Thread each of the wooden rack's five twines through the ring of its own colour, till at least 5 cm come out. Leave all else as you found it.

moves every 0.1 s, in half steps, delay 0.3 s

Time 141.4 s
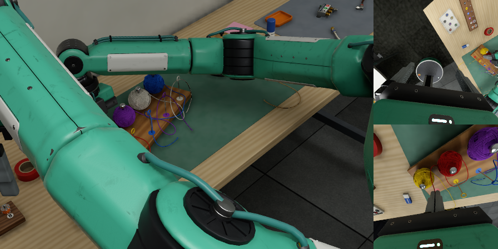C542 R442720489518596481573500568001e524679512 L440630384500600500500500600110e499590314

R515494485504484505500
R507496495502494501500
hold
hold
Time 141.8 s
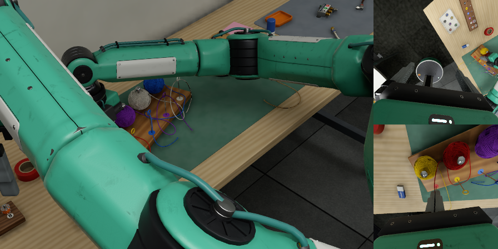C542 R446720484516598487560501580001e527680514 L440630384500600500500500600110e499590314

hold
R502500496502500501516
R500504496502500501521
hold
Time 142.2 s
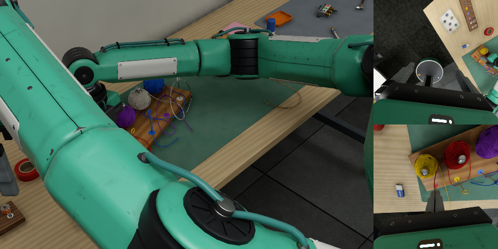C542 R446720484516598488559500580001e527680514 L440630384500600500500500600110e499590314

hold
hold
R506498497499498502500
R519502490504492509500
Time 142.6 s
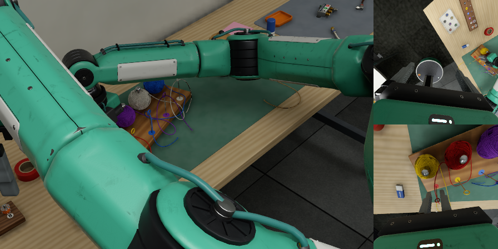C542 R446721484516598489559500581022e527680514 L440630384500600500500500600110e499590314

R531506481511488517500
R531504481512486520500
R524502486511486517500
R512500491508490511500
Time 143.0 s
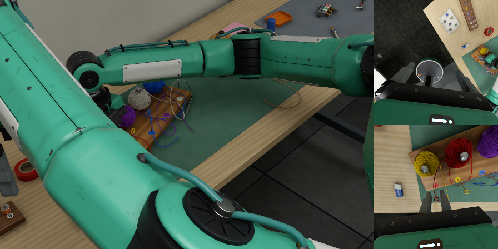C542 R448722483512599491556500583022e529680515 L440630384500600500500500600110e499590314

hold
R502498496
R503498499500500500478
hold
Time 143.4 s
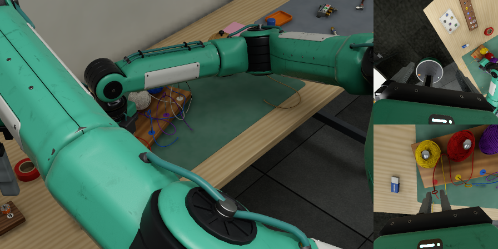C542 R452723480501600499549500587022e535681519 L440630384500600500500500600110e499590314

hold
hold
hold
hold
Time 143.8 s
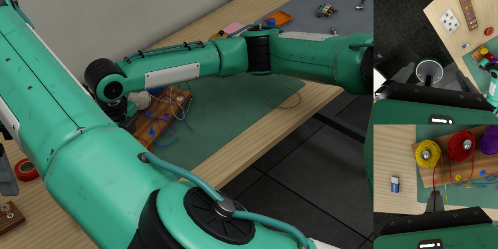C542 R452723480501600499549500587000e536681519 L440630384500600500500500600110e499590314

R518508492
R535518485502498501500
R549526481
R553528479499498502500
R555532478499498502500
R552530480e530500516
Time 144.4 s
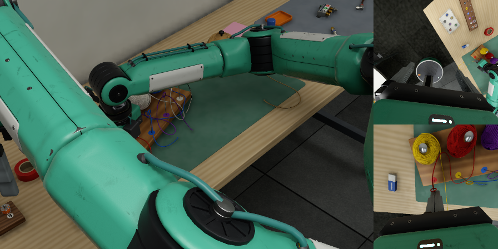C542 R456725479501600499549500587000e538682521 L440630384500600500500500600110e499590314

R546526482502498501500
R538520484
R525512488500498500500
hold
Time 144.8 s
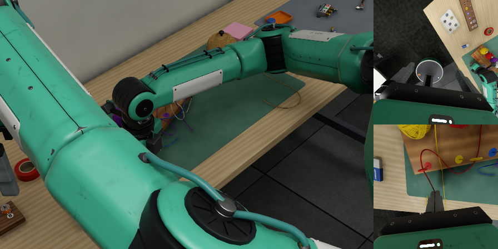C542 R467732475500600500547500588000e546683524 L440630384500600500500500600110e499590314

hold
hold
hold
R501496498500500500517
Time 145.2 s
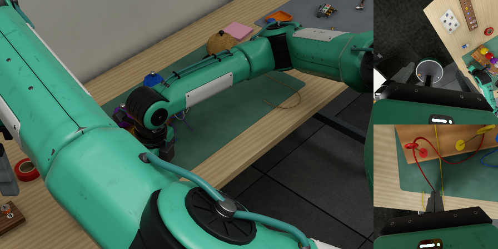C542 R472735473499600500546500589000e548683526 L440630384500600500500500600110e499590314

hold
hold
R503498499
R504498497500496500500
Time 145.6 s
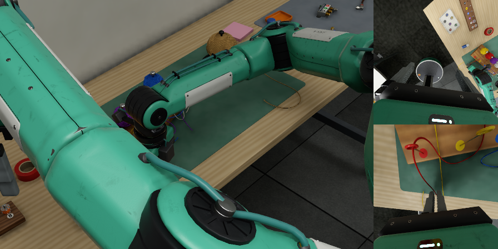C542 R471735473500600500546500589017e548683526 L440630384500600500500500600110e499590314

R502500492500470500500
R501500485500442500500
R501500482500428500500
R500498479499426502500
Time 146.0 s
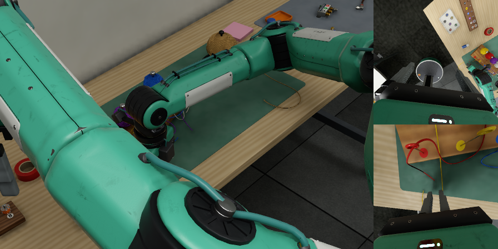C542 R472735473500600500543500590017e548683526 L440630384500600500500500600110e499590314

R502498480499426502500
R503500481500426500500
R503500481500426500500
R503498481500426500500
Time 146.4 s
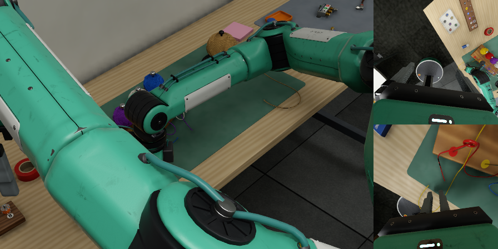C542 R471736469499600500485500599017e546682525 L440630384500600500500500600110e499590314

R506500481500426500500
R505500482500426500500
R507500483500428500500
R507500483500428500500
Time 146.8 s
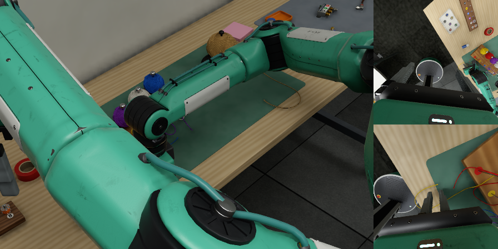C542 R472736465500600500441500580017e544681524 L440630384500600500500500600110e499590314

R506500485498426499500
R506498485497426501500
R507498488499426502500
R508500489500426500500e489488499
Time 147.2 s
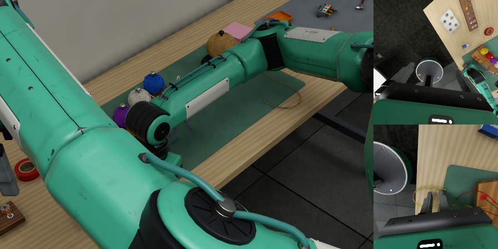C542 R473737462500600500407500538017e543681524 L440630384500600500500500600110e499590314

R507500488500426500500
R507500488499428502500
R507500488499428502500
R506498489500426500500
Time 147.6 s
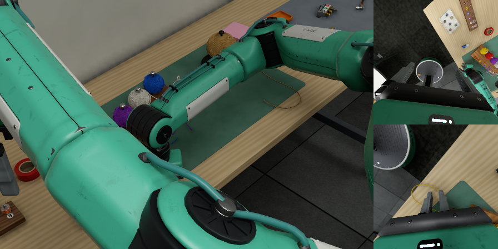C542 R474737460501600500401501483017e541679524 L440630384500600500500500600110e499590314

R507500488500426500500
R506500489500432500500
R504498493500458500500
R504498497500484500500
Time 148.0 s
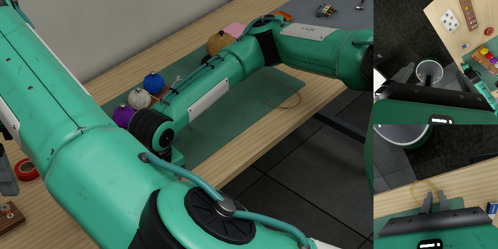C542 R475737457501600500429500429017e540677524 L440630384500600500500500600110e499590314

hold
hold
hold
R505500496
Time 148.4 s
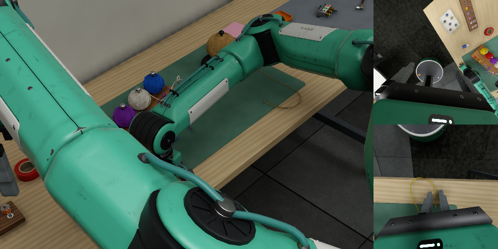C542 R475738456501600500444500417017e539677523 L440630384500600500500500600110e499590314

R507502495
R510502494
R512502495
R512502495
R509504496
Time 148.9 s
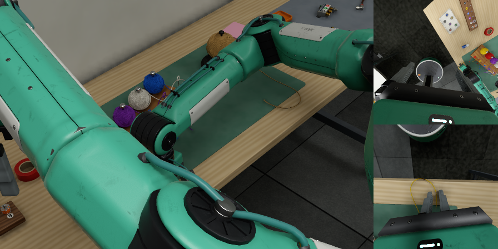C542 R476738456501600500444500417017e539677523 L440630384500600500500500600110e499590314

R505506496
R504508497
R503508499
R503508499
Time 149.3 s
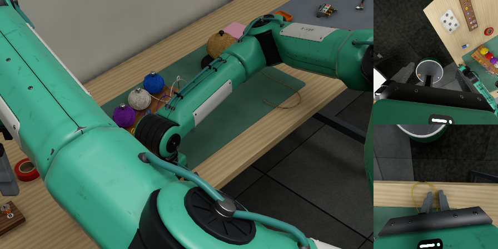C542 R478739455501600500444500417017e540677524 L440630384500600500500500600110e499590314

R501508498
R501498498
hold
hold
